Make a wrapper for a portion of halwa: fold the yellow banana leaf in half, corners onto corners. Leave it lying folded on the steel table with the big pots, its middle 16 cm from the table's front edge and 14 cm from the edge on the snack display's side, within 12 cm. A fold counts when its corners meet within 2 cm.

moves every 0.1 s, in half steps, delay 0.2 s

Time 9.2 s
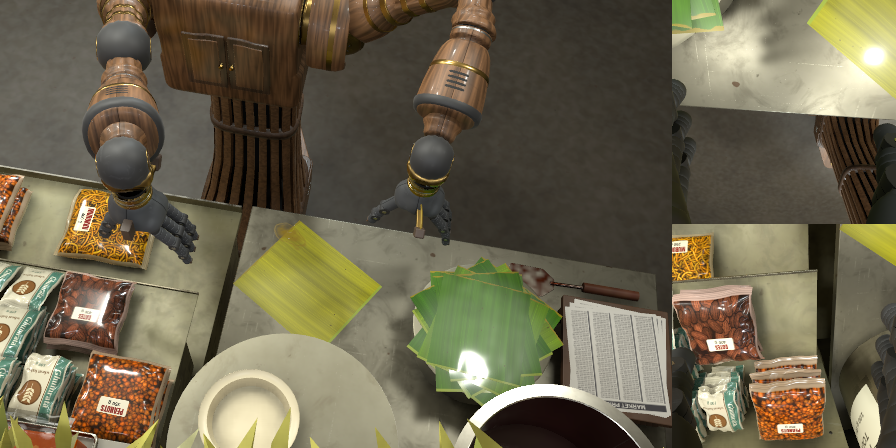C561 R442790394500600500599500485126t500425645i523574647m500574647r477574647e426761473 L562823425500600500401500515126t500576645i523426647m500426647r477426647e582738504

hold
R500496500e500498500 L500496502
R500488500e500490500 L500488502e500490500
R500478502e500478500 L500480500e500480500
R500468502e500468500 L500470500e500470500
R500460502e500464498 L500460502e500462500
R500452500e498466496 L500452502e498456502
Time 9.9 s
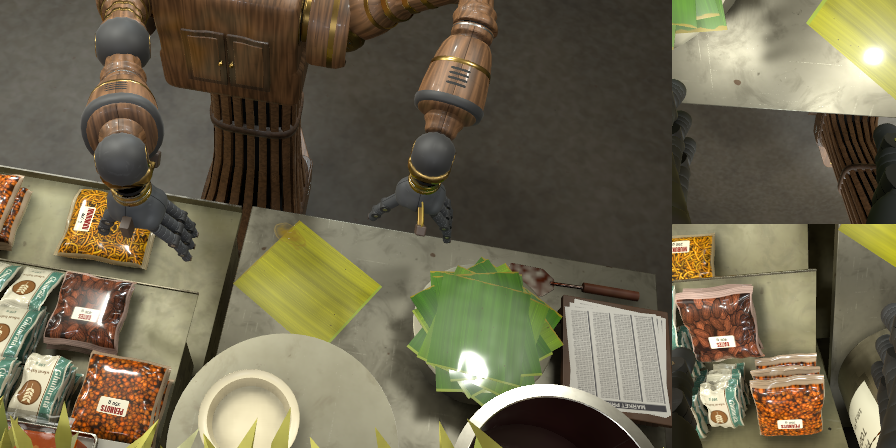C561 R442785394500600500599500485126t500425645i523574647m500574647r477574647e426757473 L562818425500600500401500515126t500576645i523426647m500426647r477426647e582733504

R500446500e498460498 L500444502e496452504
R498448500e500454502 L500448500e498454502
R498454500e500456500 L500456500e500456500
R500456500e500456500 L500456500e500458500
R502456500e500456500 L500456500e500456500
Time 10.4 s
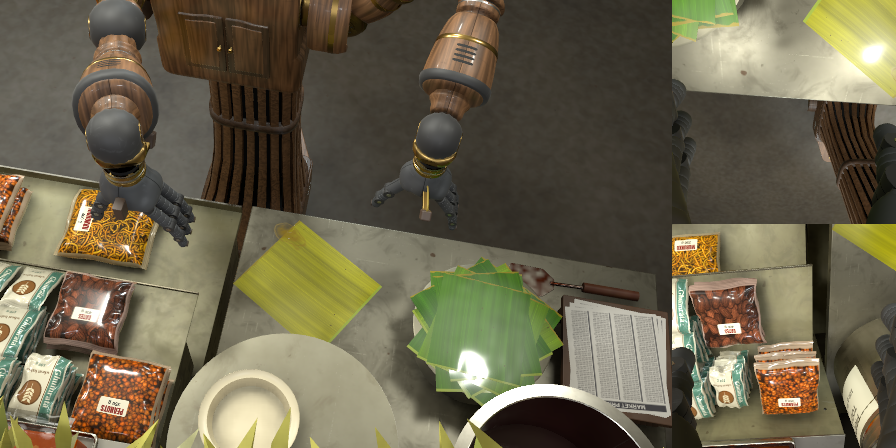C561 R442771394500600499599500485126t500425645i523574647m500574647r477574647e426745473 L562803425500600500401500515126t500576645i523426647m500426647r477426647e581721504

R502456500e500456500 L500458500e500458500
R500452500e500456500 L500454502e500456500
R500452500e500456500 L500454502e500456502
R500454500e500456500 L500454502e500456500
R500458500e500458500 L498458502e500458500
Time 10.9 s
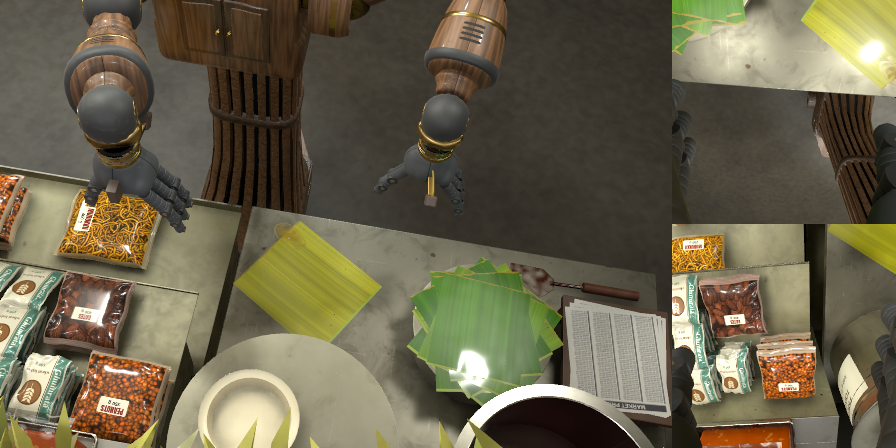C561 R442758394500600499599500485126t500425645i523574647m500574647r477574647e426732473 L562791425500600500401500515126t500576645i523426647m500426647r477426647e581708504

R500456498e500456500 L500456500e498456500
R500454498e500456500 L500454500e498456500
R500454500e500456500 L500454500e500456500
R500454500e500456500 L500454502e500456500
R500454500e500456500 L500456502e500458500
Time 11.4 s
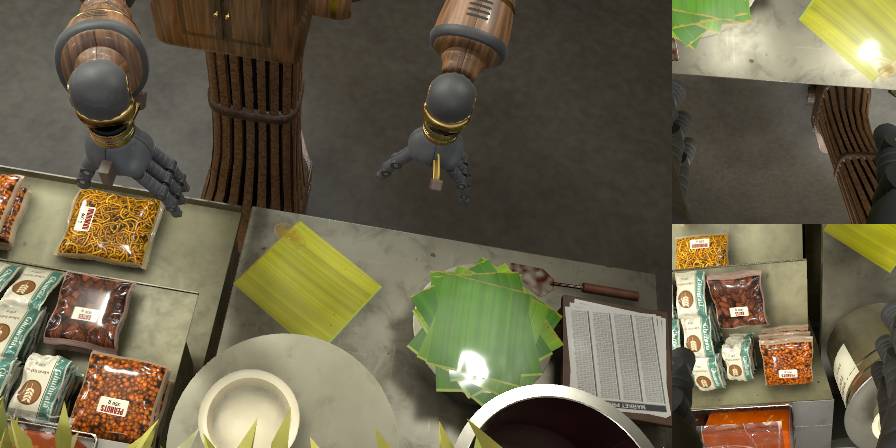C561 R442747394500600499599500485126t500425645i523574647m500574647r477574647e426720473 L562780425500600500401500515126t500576645i523426647m500426647r477426647e581696504

R500456500e500456500 L500458500e500458500
R500460500e500458500 L500462500e500458498
R500468500e502452504 L500468500e502462496
R500478500e502462504 L500478502e502474498
R500486500e500484502 L500488502e500488500
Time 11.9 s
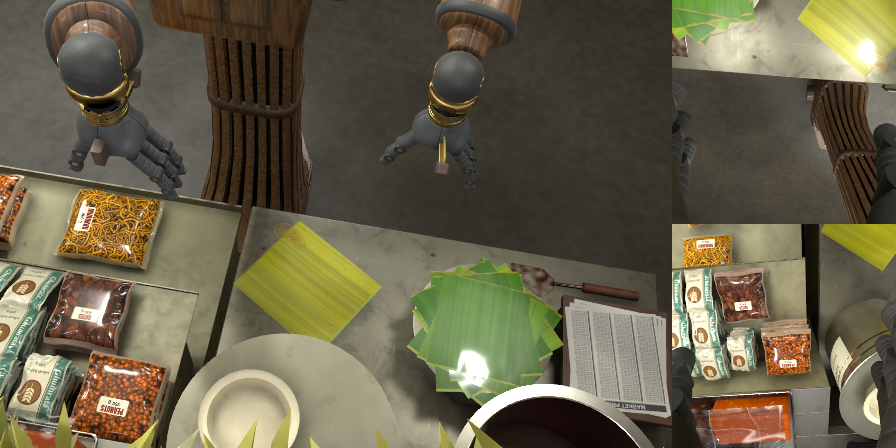C561 R442736394500600500599500485126t500425645i523574647m500574647r477574647e426707473 L562769425500600500401500515126t500576645i523426647m500426647r477426647e582684504

hold
hold
hold
hold
hold
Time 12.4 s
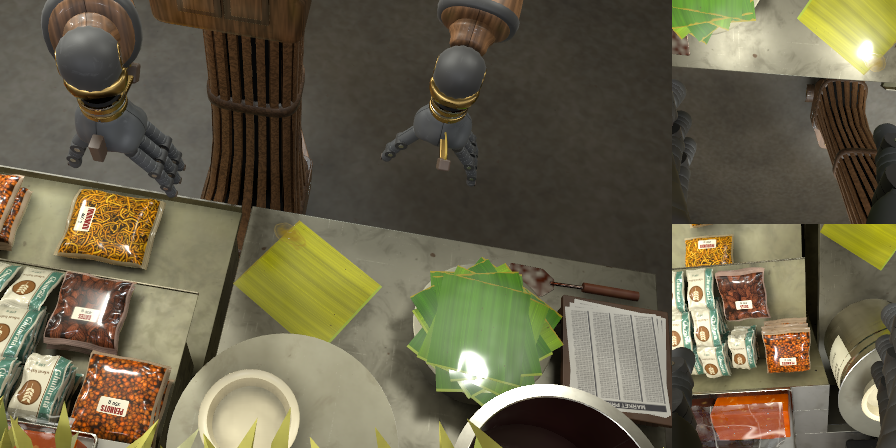C561 R442734394500600500599500485126t500425645i523574647m500574647r477574647e426705473 L562768425500600500401500515126t500576645i523426647m500426647r477426647e582682504

hold
R500498502
L498502500500498502500
L494506499499498506500
L492508499497498508500
L492510499497496508500
L492512499497494510500
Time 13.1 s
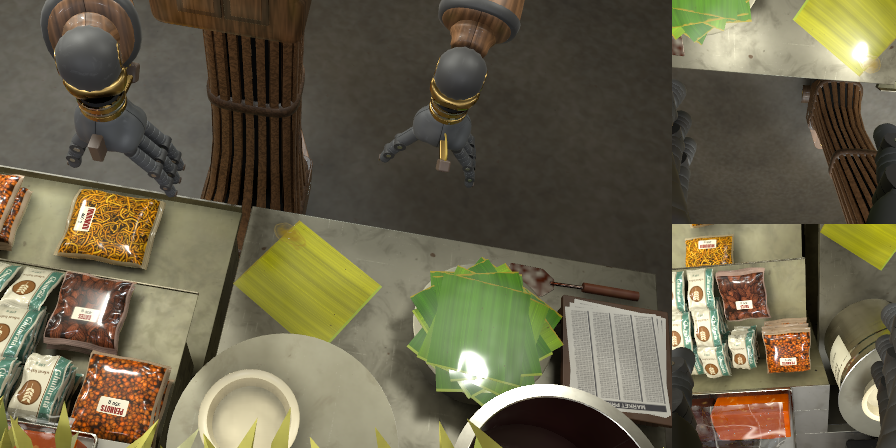C561 R442734394500600500599500485126t500425645i523574647m500574647r477574647e426705473 L560769424496600499401497514126t500576645i523426647m500426647r477426647e583684504

L488514497497494512500
L486514497497494514500
L484516496498492516500
L480518496496490520500
L480520496496490520500
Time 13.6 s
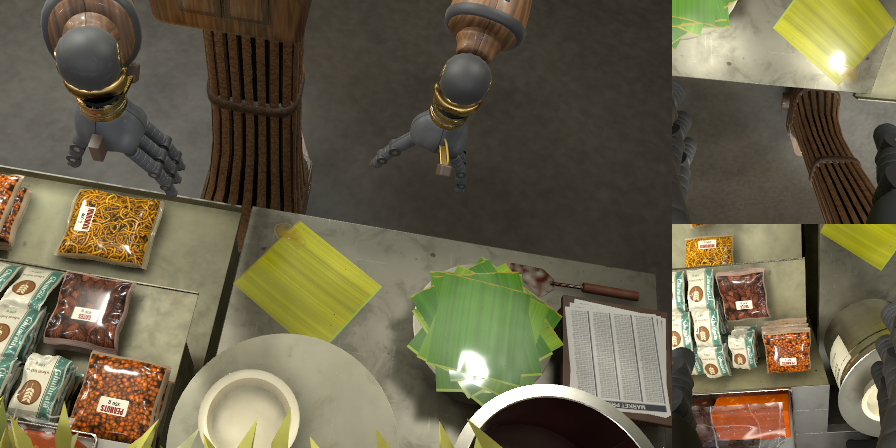C561 R442734394500600500599500485126t500425645i523574647m500574647r477574647e426705473 L557773424485599496401485508126t500576645i523426647m500426647r477426647e588688504

L478520496496488522500
L476520495495486524500
L473518493497486526500
L471518493497486526500
L471518491497484528500
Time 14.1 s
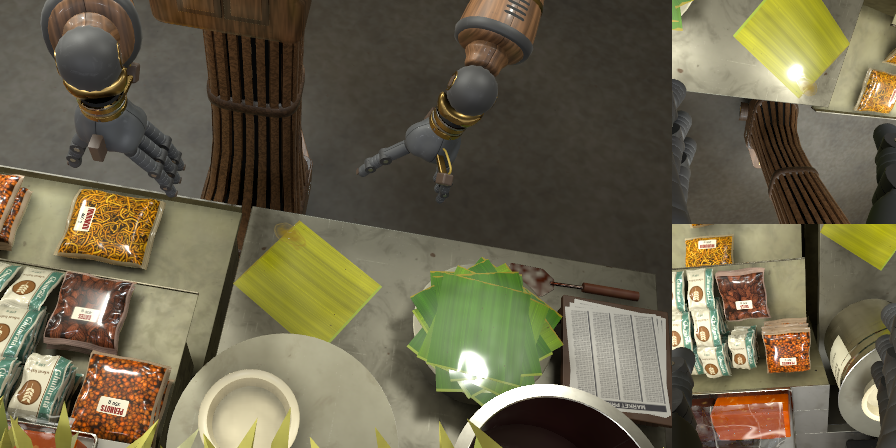C561 R442734394500600500599500485126t500425645i523574647m500574647r477574647e426705473 L550779422464593490407464497126t500576645i523426647m500426647r477426647e596698505

L469516491497482530500
L469514493499480532500
L469510491499480532500
L467508490498480534500
L467508488500478536500
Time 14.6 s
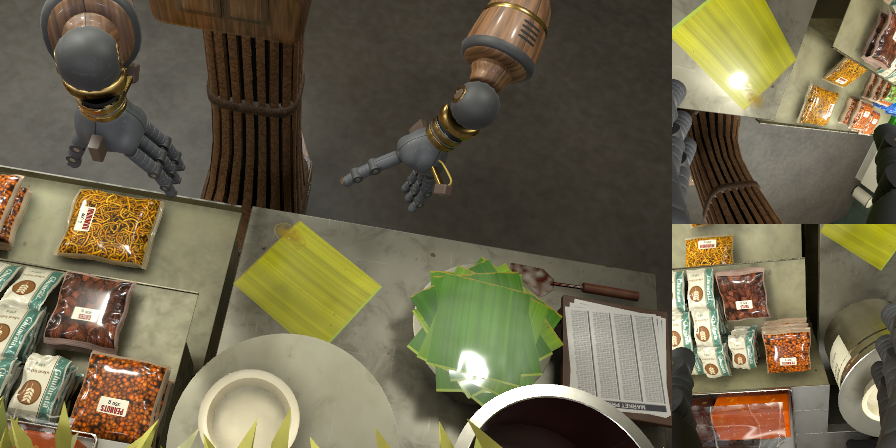C561 R442734394500600500599500485126t500425645i523574647m500574647r477574647e426705473 L541783419442579480423439482126t500576645i523426647m500426647r477426647e604711507

L467506486502476536500
L469504487504476539500
L471502487504474541500
L473500485506474541500
L475496485508474541500
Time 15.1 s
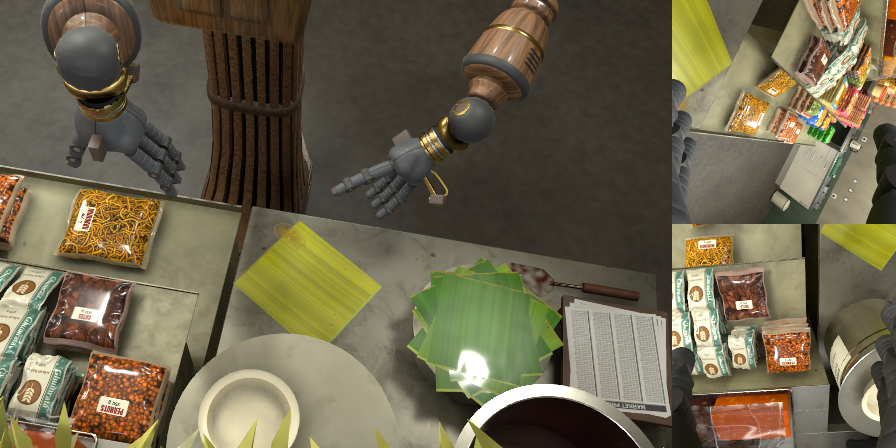C561 R442734394500600500599500485126t500425645i523574647m500574647r477574647e426705473 L531784415423555466456417466126t500576645i523426647m500426647r477426647e611732510

L477496486510474541500
L480496484510472543500e506590519
L484496482512472543500
L488496483513472546500
L492496483515472546500
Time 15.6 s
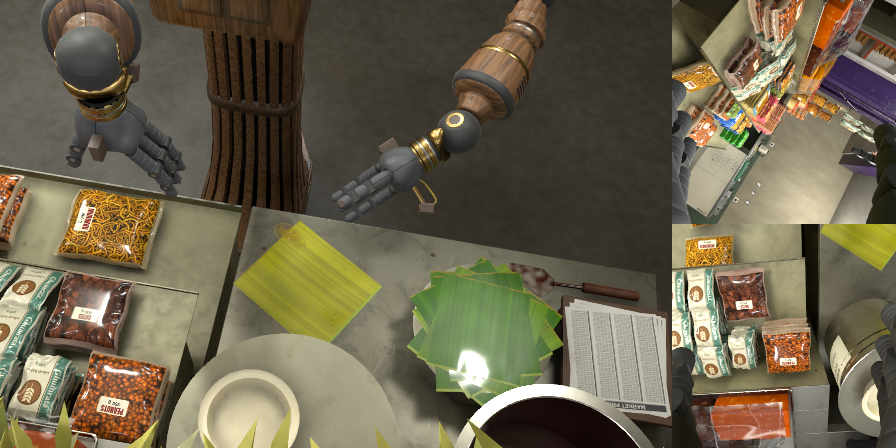C561 R442734394500600500599500485126t500425645i523574647m500574647r477574647e426705473 L525782410418526449503413452126t500576645i523426647m500426647r477426647e613753514

L496496483515472546500
L500498482517472548500
L504502480519472548500
L508504479521470548500
L512506477523470551500
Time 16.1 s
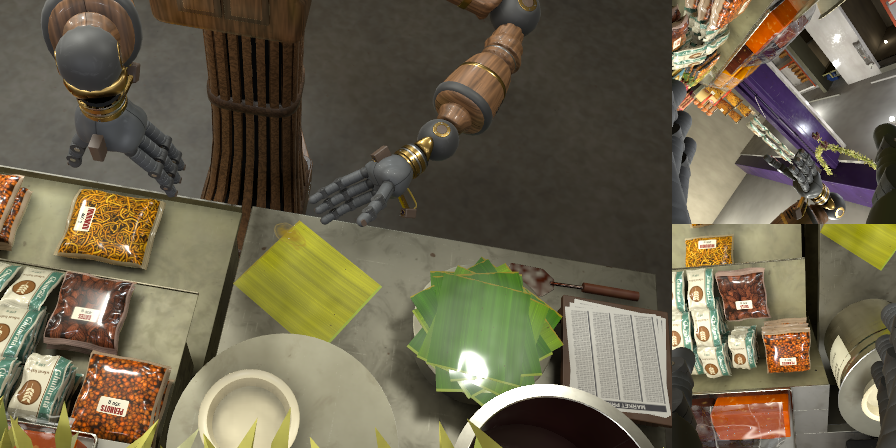C561 R442734394500600500599500485126t500425645i523574647m500574647r477574647e426705473 L525782404429500430553435446126t500576645i523426647m500426647r477426647e609776520

L516510480523470553500
L518516480525470553500
L518522482527472553500
L518526486527474553500
L515530488527474553500
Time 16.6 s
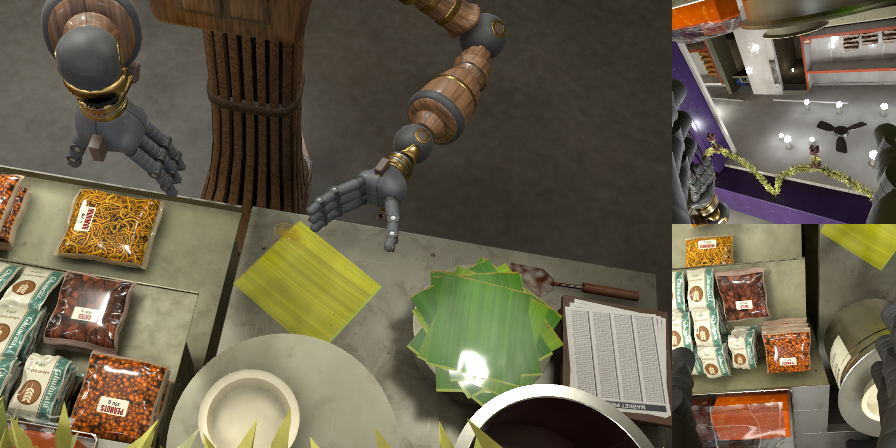C561 R442734394500600500599500485126t500425645i523574647m500574647r477574647e426705473 L530785398455490411589484456126t500576645i523426647m500426647r477426647e598799525

L513536491527474553500
L511540493528474555500
L509544495530474555500
L504548498530474555500
L502550500530474555500
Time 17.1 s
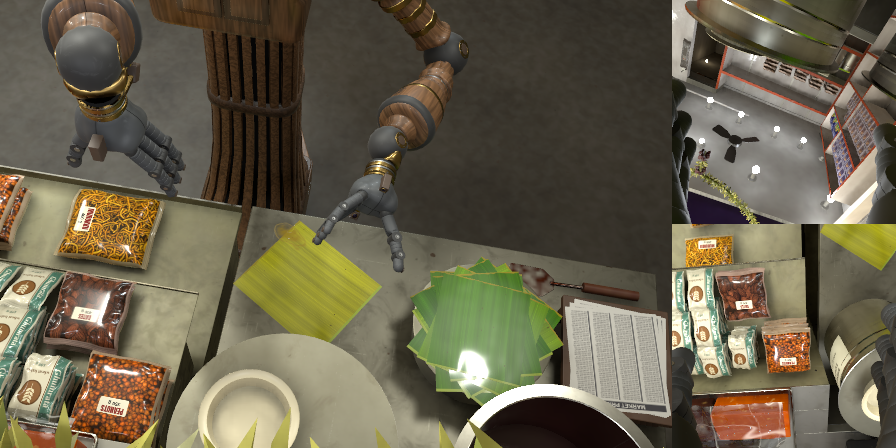C561 R442734394500600500599500485126t500425645i523574647m500574647r477574647e426705473 L535798395484502401587547487126t500576645i523426647m500426647r477426647e581816528

L502554500532472556500
L500554502533472554500
L498552504531470550500
L495550506531470548500
L493546507529472545500
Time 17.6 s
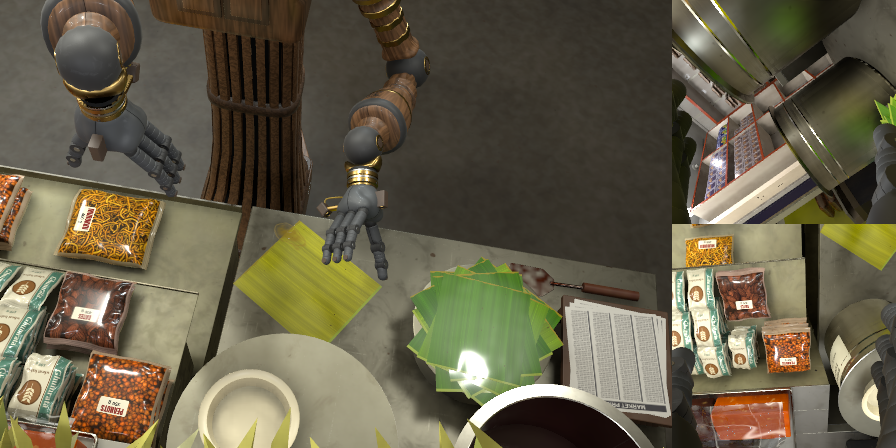C561 R442734394500600500599500485126t500425645i523574647m500574647r477574647e426705473 L535813395504529404551582527126t500576645i523426647m500426647r477426647e561828526

L489544511528472541500
L486540515526472539500
L484536516526472537500
L482532518527474533500
L480528520525476531500
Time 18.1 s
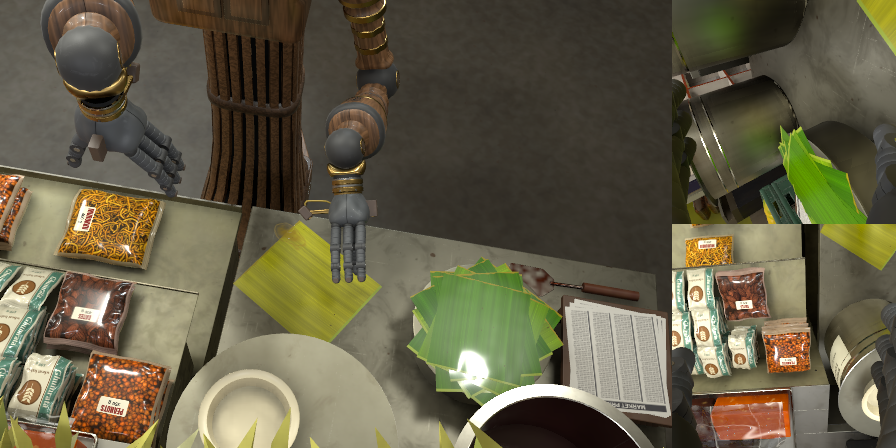C561 R442734394500600500599500485126t500425645i523574647m500574647r477574647e426705473 L532825399511554416511583555126t500576645i523426647m500426647r477426647e546832521

L478526522523476529500
L476522522523476527500
L474518521522478524500
L473514523520478522500
L473512525520480520500
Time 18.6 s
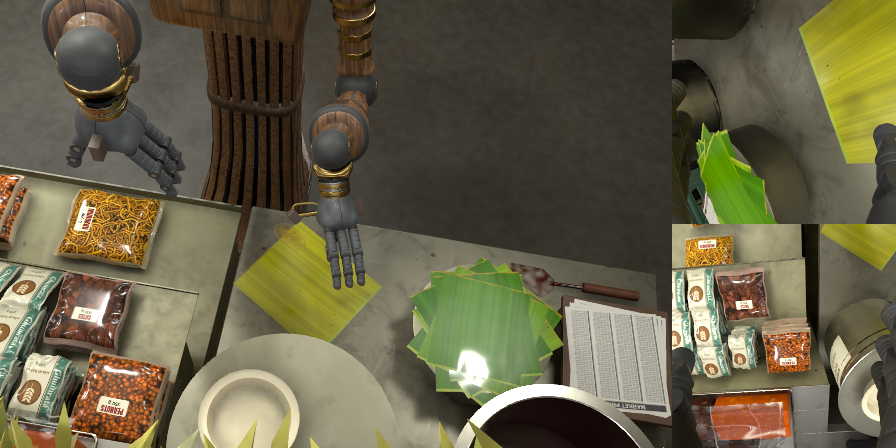C561 R442734394500600500599500485126t500425645i523574647m500574647r477574647e426705473 L525832405511574434475567570126t500576645i523426647m500426647r477426647e535833515

L473510523520482518500
L474508521518484516500
L476506522516484516500
L478502520515486514500
L478502520515488512500
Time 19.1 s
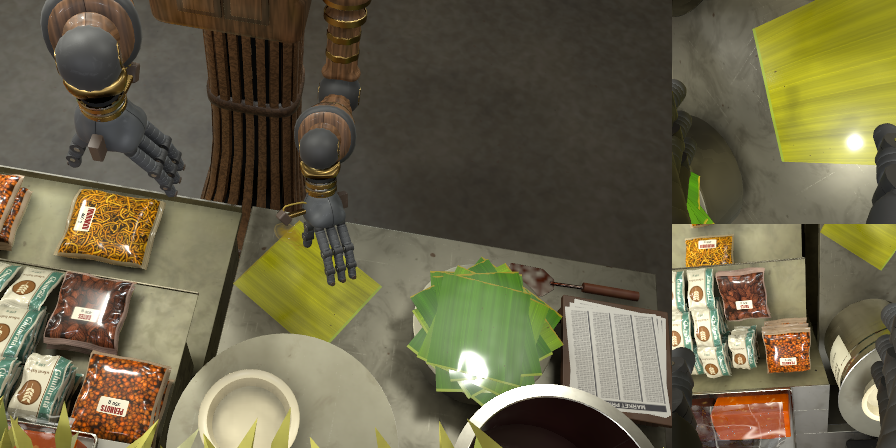C561 R442734394500600500599500485126t500425645i523574647m500574647r477574647e426705473 L518835412508586450452547574126t500576645i523426647m500426647r477426647e526833511

L480500518513488509500
L482498516511490509500
L484500514509492507500
L487500511508494505500
L489498509508496505500
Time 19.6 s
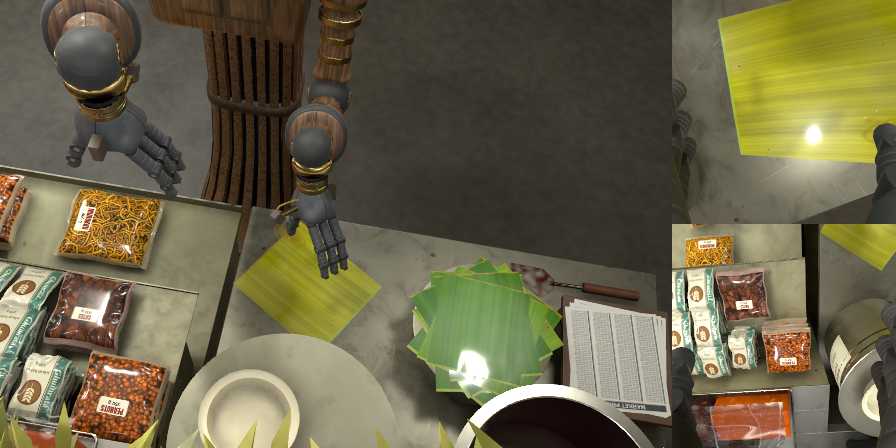C561 R442734394500600500599500485126t500425645i523574647m500574647r477574647e426705473 L512836417504592462440533573126t500576645i523426647m500426647r477426647e520832509

L493498507506496505500
L495498506
L498500504502498500500
hold
L500498500500500500500
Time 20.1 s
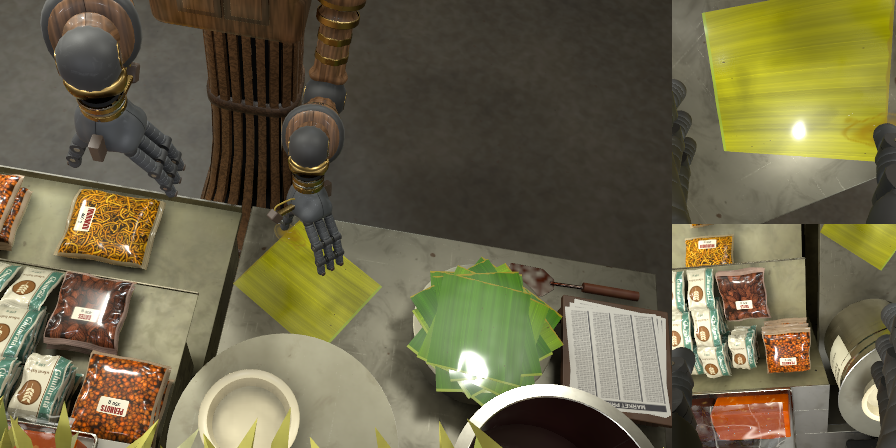C561 R442734394500600500599500485126t500425645i523574647m500574647r477574647e426705473 L511836418503594465437529572126t500576645i523426647m500426647r477426647e518831508

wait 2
Lt500510494i500501499m500501499r500501499
Lt500516490i500512503m500512503r500512503
Lt500517489i500517505m500517505r500517505
Li500517504m500517504r500517504
Li500517503m500517503r500517503
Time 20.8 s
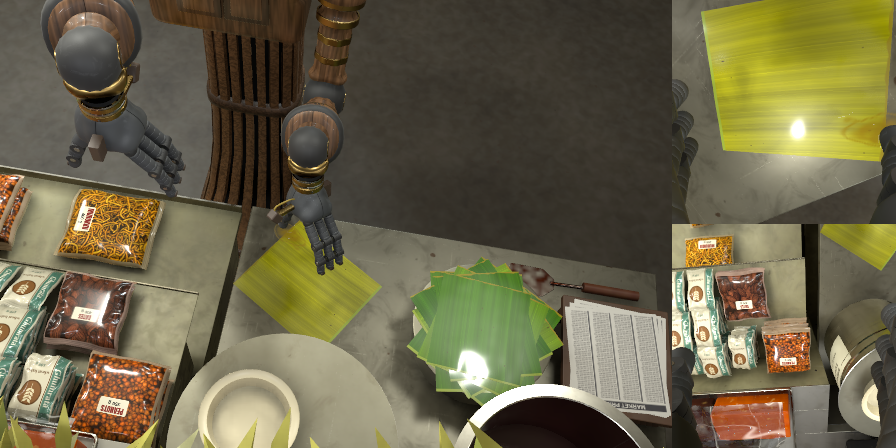C561 R442734394500600500599500485126t500425645i523574647m500574647r477574647e426705473 L511836418503594465437529572126t500585639i523432648m500432648r477432648e518831508

Li500517502m500517502r500517502
Li500517501m500517501r500517501
Li500517500m500517500r500517500
Li500517499m500517499r500517499
Li500517498m500517498r500517498
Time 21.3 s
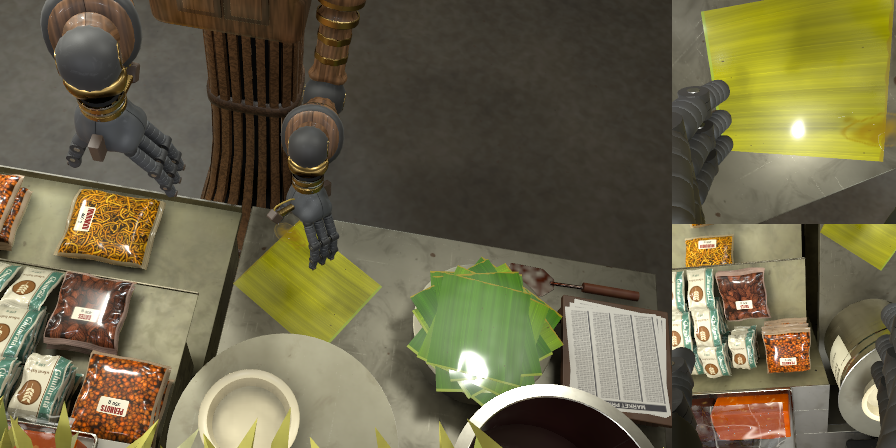C561 R442734394500600500599500485126t500425645i523574647m500574647r477574647e426705473 L511836418503594465437529572118t500594633i523458652m500458652r477458652e518831508

Lt500501499i500517497m500517497r500517497
Lt500501500i500517496m500517496r500517496
L498504502502498500500i500514496m500514496r500514496
L490532503512490497500t500501500
L481560506521482494500t500503498
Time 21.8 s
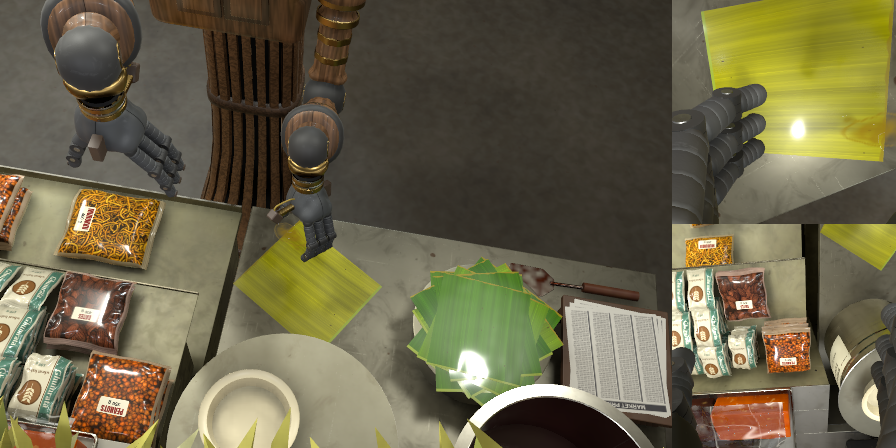C561 R442734394500600500599500485126t500425645i523574647m500574647r477574647e426705473 L511836418503594465437529572094t500596632i523484648m500484648r477484648e518831508

L475574511525480495500
L470576515526480497500i500501500m500501500r500501500
L468578521524484503500t500500499
L467576523519492508500t500499500
L480554516511498507500
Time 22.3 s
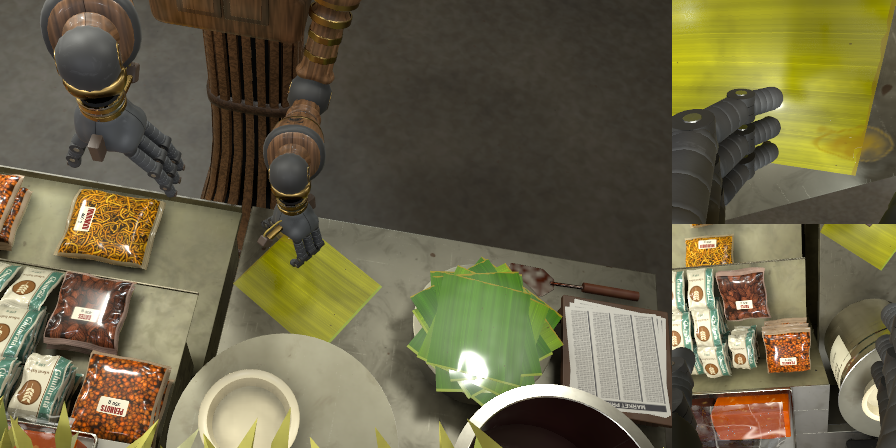C561 R441734394500600500599500485126t500425645i523574647m500574647r477574647e426705473 L505854422510599487427516566091t500598631i523490646m500490646r477490646e508830508

L495526506t500501499
L500508502500500502500t500501500
L500504502
hold
hold
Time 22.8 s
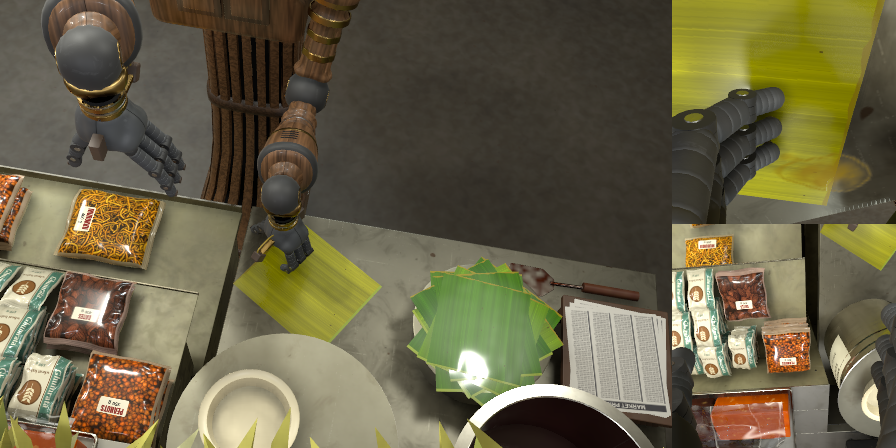C561 R442734394500600500599500485126t500425645i523574647m500574647r477574647e426705473 L501863425507600494425509565090t500598631i523491646m500491646r477491646e509830509

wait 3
L500506500
L502506502500502500500
L507506511500514500500
L512506521502526500500
L515506528502530500500
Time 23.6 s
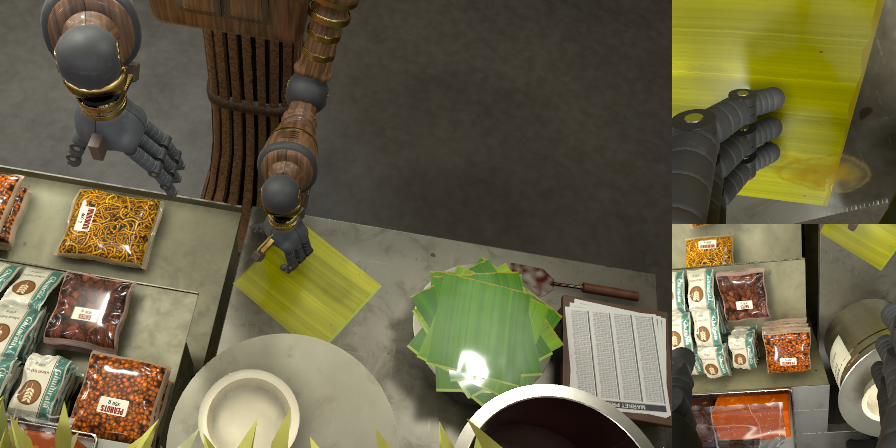C561 R442734394500600500599500485126t500425645i523574647m500574647r477574647e426705473 L501864425507600493426509567090t500599631i523491646m500491646r477491646e509831510

L517506528500532500500
L517506528500532500500
L515506528502532500500
L515506526500532498500
L515506526496532498500
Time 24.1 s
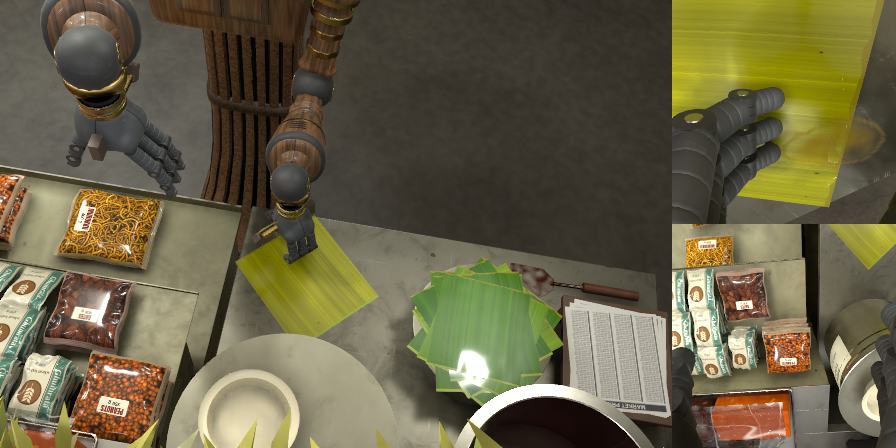C561 R442734394500600500599500485126t500425645i523574647m500574647r477574647e426705473 L505864431504600491448510585089t500598631i523491646m500491646r477492646e513833518

L515508528490532495500
L517508530486532495500
L517508530486532495500
L517508528486532497500
L517508528486532497500
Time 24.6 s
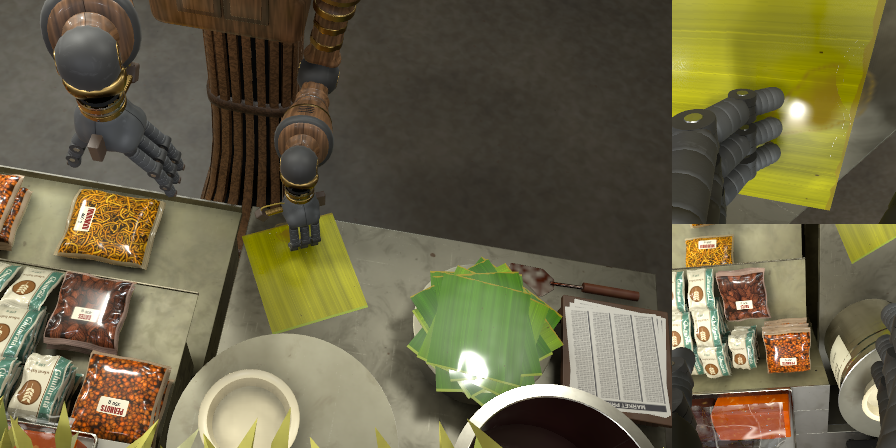C561 R442734394500600500599500485126t500425645i523574647m500574647r477574647e426705473 L509864438504598481476519595090t500598631i523491646m500491646r477491646e516835531

L517510528486532499500
L517510526488532499500
L517510526490530499500
L513510528490524501500
L509512527490516501500
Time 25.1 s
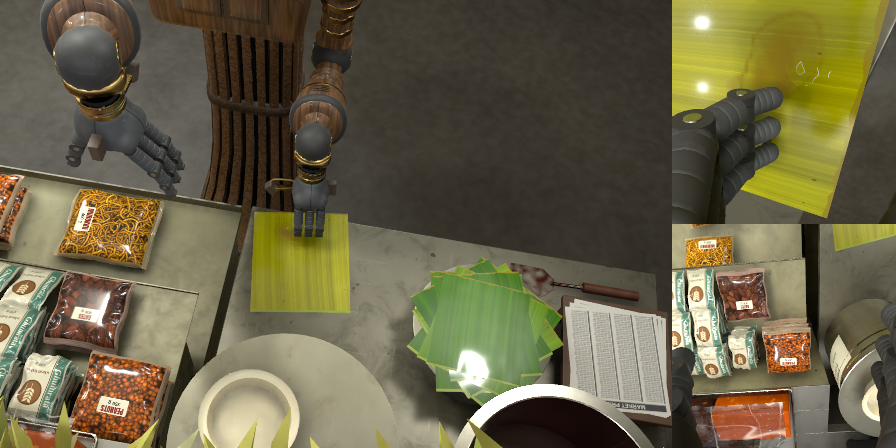C561 R442734394500600500599500485126t500425645i523574647m500574647r477574647e426705473 L513864445497594466507534594091t500598631i523489647m500490647r477490646e527835546

L507512527492508501500
L505512527492502501500
L502512518
hold
hold
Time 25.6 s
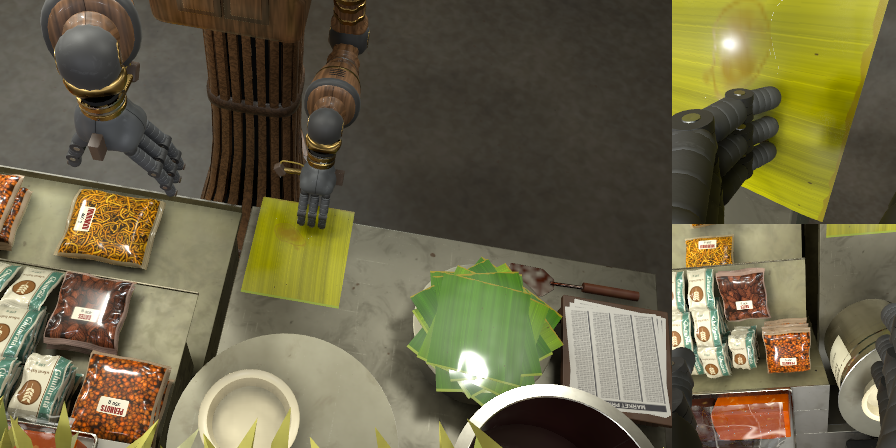C561 R442734395500600500599500485126t500425645i523574647m500574647r477574647e426705473 L515865451493590458513543589092t500598631i523488647m500488647r477488647e533832557

hold
L501500506490500501500
L501492510476500503500
L497488514467500505500
L494490517465500504500
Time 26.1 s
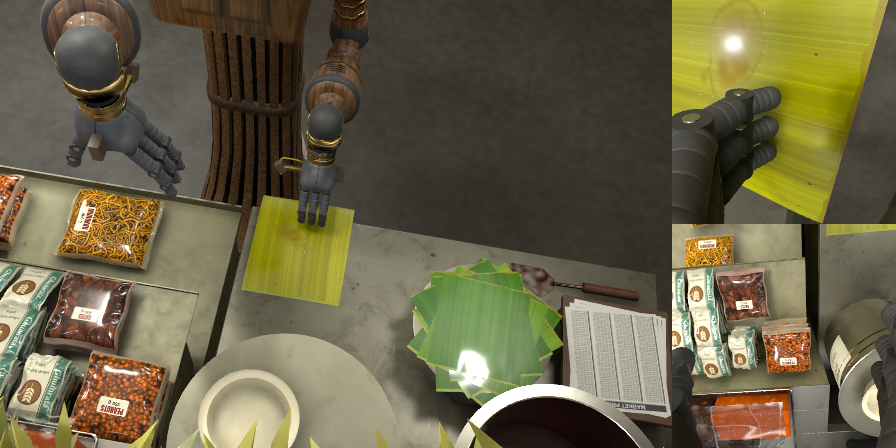C561 R442735394500600500599500485126t500425645i523574647m500574647r477574647e426705473 L515865451493588452513548587091t500598631i523489647m500489647r477489647e534830564

L492494519465500504500
L490500519465500504500
L492506517465500504500
L494508515467500505500
L496510516467500505500
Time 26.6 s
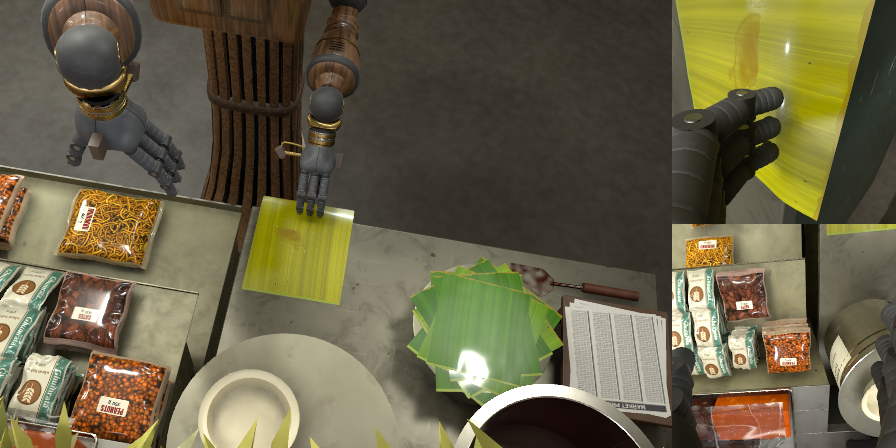C561 R442734394500600500599500485126t500425645i523574647m500574647r477574647e426705473 L513863456489565425510576564090t500598631i523490647m500490647r477490647e530820584

L497510514465500504500
L497512512465502504500
L499512510467502505500
L501508506479500504500
L502502500
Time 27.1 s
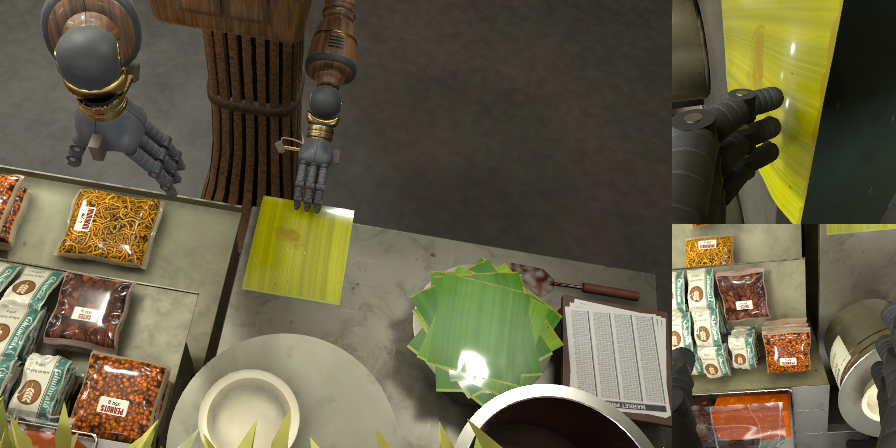C561 R442734394500600500599500485126t500425645i523574647m500574647r477574647e426705473 L511866459486541410507591541090t500598631i523490647m500490647r477490647e530814592

hold
hold
Lt500479514i500498500m500505498r500498500
Lt500484510
Lt500478513
